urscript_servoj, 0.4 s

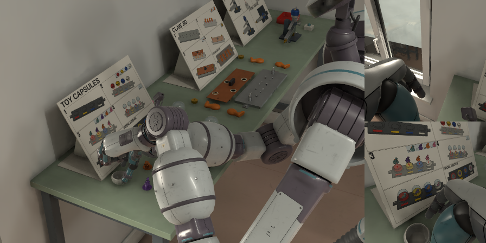R joints 52 5 -49 100 -19 -101 109, 728 78 47, 41 25 -88, 53 -85 0, 43, tips 21 15 153, 22 101 155, 8 54 93. L joints 40 37 -11 135 23 -97 79, 637 241 227, 30 -39 -87, -79 -62 0, 40, tips 22 -17 153, 22 -99 155, 8 -54 92. Torso joints 481. Camera -47 1286 1113, 36 -77 -53, -91 -42 -1
servoj([0.9098, 0.0873, -0.8580, 1.7448, -0.3248, -1.7636, 1.9089]) # right
rq_move(164) # right
set_thumb([0.021, 0.015, 0.153]) # right
set_index([0.022, 0.101, 0.155]) # right
set_middle([0.008, 0.054, 0.093]) # right
servoj([0.7035, 0.6538, -0.1941, 2.3584, 0.4023, -1.6962, 1.3846]) # left
rq_move(170) # left
set_thumb([0.022, -0.017, 0.153]) # left
set_index([0.022, -0.099, 0.155]) # left
set_middle([0.008, -0.054, 0.092]) # left
set_torso([0.481])

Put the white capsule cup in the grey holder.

servoj([0.9121, 0.0792, -0.8684, 1.6836, -0.3270, -1.7095, 1.9384]) # right
rq_move(163) # right
set_thumb([0.021, 0.014, 0.153]) # right
servoj([0.7023, 0.6538, -0.1934, 2.3586, 0.4030, -1.6950, 1.3845]) # left
set_middle([0.009, -0.055, 0.092]) # left
